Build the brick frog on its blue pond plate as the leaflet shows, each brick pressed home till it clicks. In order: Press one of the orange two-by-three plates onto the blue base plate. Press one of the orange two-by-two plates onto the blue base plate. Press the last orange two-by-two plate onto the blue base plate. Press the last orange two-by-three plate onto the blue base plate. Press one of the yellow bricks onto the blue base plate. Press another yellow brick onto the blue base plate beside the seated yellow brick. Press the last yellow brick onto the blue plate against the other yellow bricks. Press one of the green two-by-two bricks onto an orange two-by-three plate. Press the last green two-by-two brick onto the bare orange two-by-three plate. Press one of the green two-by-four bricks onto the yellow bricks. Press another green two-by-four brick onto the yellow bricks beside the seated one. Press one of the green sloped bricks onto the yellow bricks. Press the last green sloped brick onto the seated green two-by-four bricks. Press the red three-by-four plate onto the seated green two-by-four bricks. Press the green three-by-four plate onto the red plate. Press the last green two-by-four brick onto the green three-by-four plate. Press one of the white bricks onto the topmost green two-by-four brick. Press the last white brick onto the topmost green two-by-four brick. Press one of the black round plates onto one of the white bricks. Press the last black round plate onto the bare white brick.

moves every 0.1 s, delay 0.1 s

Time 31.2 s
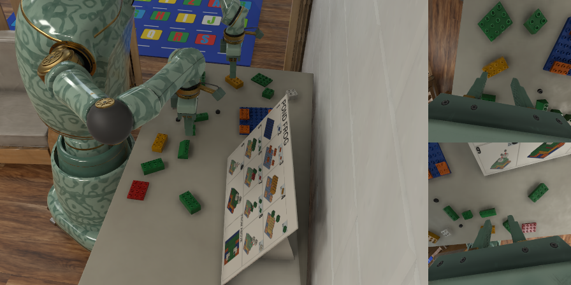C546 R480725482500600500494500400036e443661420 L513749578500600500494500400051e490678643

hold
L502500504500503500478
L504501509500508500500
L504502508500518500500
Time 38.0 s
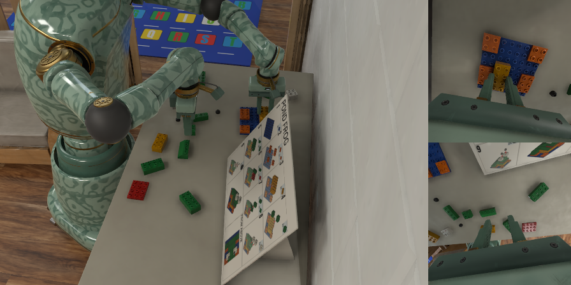C546 R479725482500600500494500400036e443661420 L538758534500600500400500506025e499694593

hold
hold
L499500500
hold
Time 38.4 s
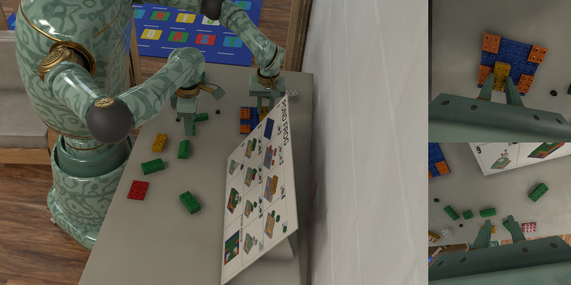C546 R480725482500600500494500400036e443661420 L539758534500600500400500505024e499694594

hold
R499500500500500500526 L499500500500500501511
hold
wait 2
R499500505 L499494501
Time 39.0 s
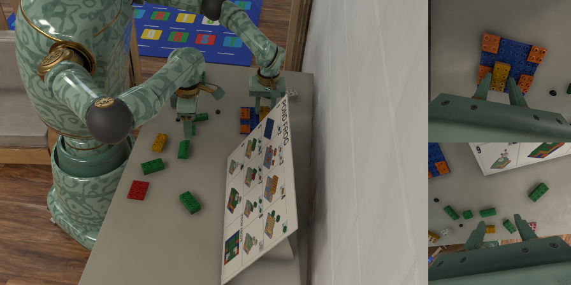C546 R480725482500600500494500400062e443661420 L538758534499600500400499506035e498694593

R497502514500501500500 L499485501
R494505528500505500500 L497477510
R492508541500510500500 L492472525
R490509549500514500500 L487474538e503481547
